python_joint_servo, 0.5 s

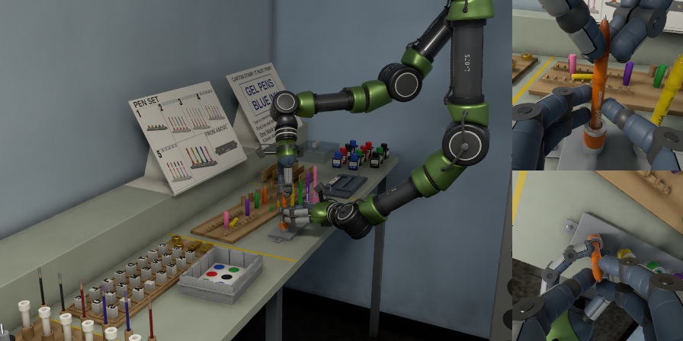R joints -37 32 54 36 -84 93, 510 168 989, 3 -7 -100, 52 -85 7, 0, tips 0 -10 146, 12 10 147, -12 5 146. L joints 5 -12 66 -66 51 144, 508 168 925, 99 -1 -17, -1 -100 0, 7, tips 0 12 145, 12 -12 147, -12 -12 146. Torso joints 831. Base. Camera -114 1621 1545, 42 -85 -30, -90 -44 0
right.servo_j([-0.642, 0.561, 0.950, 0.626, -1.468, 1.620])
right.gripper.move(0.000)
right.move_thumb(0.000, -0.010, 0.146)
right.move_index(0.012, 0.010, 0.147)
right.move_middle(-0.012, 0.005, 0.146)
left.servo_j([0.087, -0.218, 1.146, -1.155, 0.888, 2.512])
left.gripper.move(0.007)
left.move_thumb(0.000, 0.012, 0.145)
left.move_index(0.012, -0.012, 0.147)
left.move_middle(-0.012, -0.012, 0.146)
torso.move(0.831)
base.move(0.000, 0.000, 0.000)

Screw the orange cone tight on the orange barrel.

right.servo_j([-0.707, 0.368, 1.241, 0.221, -0.943, 2.794])
right.move_thumb(0.000, -0.006, 0.144)
right.move_index(0.012, 0.004, 0.145)
left.servo_j([0.087, -0.216, 1.144, -1.155, 0.888, 2.511])
left.gripper.move(0.000)
left.move_thumb(0.000, 0.007, 0.144)
left.move_index(0.012, -0.008, 0.145)
left.move_middle(-0.012, -0.011, 0.146)
